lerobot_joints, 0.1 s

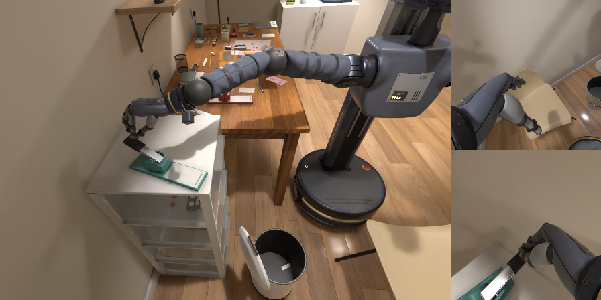R joints -40 112 21 37 56 -40 69, 451 -936 1023, 16 -57 -80, 15 -79 59, 0, tips 14 39 124, 22 48 125, 4 49 125, -13 51 122, -28 83 109. L joints 132 9 -82 90 -85 98 -98, 437 -61 1112, 0 0 -100, -100 0 0, 96, tips 15 12 123, 21 -106 124, 4 -106 125, -13 -107 122, -28 -104 102. Torso joints 510. Camera 900 -622 1416, -70 -8 -71, -6 100 -5
{"right_j1.pos": -39.7, "right_j2.pos": 112.4, "right_j3.pos": 20.5, "right_j4.pos": 36.9, "right_j5.pos": 55.8, "right_j6.pos": -39.5, "right_j7.pos": 68.8, "right_grip.pos": 0, "right_thumb_x.pos": 14.0, "right_thumb_y.pos": 39.3, "right_thumb_z.pos": 124.3, "right_index_x.pos": 21.6, "right_index_y.pos": 48.4, "right_index_z.pos": 124.9, "right_middle_x.pos": 4.1, "right_middle_y.pos": 49.3, "right_middle_z.pos": 125.0, "right_ring_x.pos": -12.9, "right_ring_y.pos": 50.6, "right_ring_z.pos": 121.9, "right_little_x.pos": -27.8, "right_little_y.pos": 83.1, "right_little_z.pos": 109.2, "left_j1.pos": 132.1, "left_j2.pos": 8.6, "left_j3.pos": -82.4, "left_j4.pos": 90.3, "left_j5.pos": -84.8, "left_j6.pos": 98.3, "left_j7.pos": -97.6, "left_grip.pos": 100, "left_thumb_x.pos": 15.0, "left_thumb_y.pos": 12.0, "left_thumb_z.pos": 123.1, "left_index_x.pos": 21.1, "left_index_y.pos": -105.7, "left_index_z.pos": 124.2, "left_middle_x.pos": 4.0, "left_middle_y.pos": -106.2, "left_middle_z.pos": 125.3, "left_ring_x.pos": -12.5, "left_ring_y.pos": -106.9, "left_ring_z.pos": 121.6, "left_little_x.pos": -28.1, "left_little_y.pos": -104.4, "left_little_z.pos": 102.2, "t1.pos": 510.5}

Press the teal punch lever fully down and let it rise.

{"right_j1.pos": -43.8, "right_j2.pos": 112.0, "right_j3.pos": 21.4, "right_j4.pos": 34.0, "right_j5.pos": 57.6, "right_j6.pos": -36.6, "right_j7.pos": 68.9, "right_grip.pos": 0, "right_thumb_x.pos": 15.0, "right_thumb_y.pos": 42.5, "right_thumb_z.pos": 123.4, "right_index_x.pos": 21.8, "right_index_y.pos": 49.5, "right_index_z.pos": 124.9, "right_middle_x.pos": 3.8, "right_middle_y.pos": 49.5, "right_middle_z.pos": 124.7, "right_ring_x.pos": -13.0, "right_ring_y.pos": 50.8, "right_ring_z.pos": 122.0, "right_little_x.pos": -27.8, "right_little_y.pos": 83.1, "right_little_z.pos": 109.1, "left_j1.pos": 132.1, "left_j2.pos": 8.6, "left_j3.pos": -82.4, "left_j4.pos": 90.3, "left_j5.pos": -84.8, "left_j6.pos": 98.3, "left_j7.pos": -97.6, "left_grip.pos": 100, "left_thumb_x.pos": 15.0, "left_thumb_y.pos": 12.0, "left_thumb_z.pos": 123.1, "left_index_x.pos": 21.1, "left_index_y.pos": -105.7, "left_index_z.pos": 124.2, "left_middle_x.pos": 4.0, "left_middle_y.pos": -106.2, "left_middle_z.pos": 125.3, "left_ring_x.pos": -12.5, "left_ring_y.pos": -106.9, "left_ring_z.pos": 121.6, "left_little_x.pos": -28.1, "left_little_y.pos": -104.4, "left_little_z.pos": 102.2, "t1.pos": 510.5}
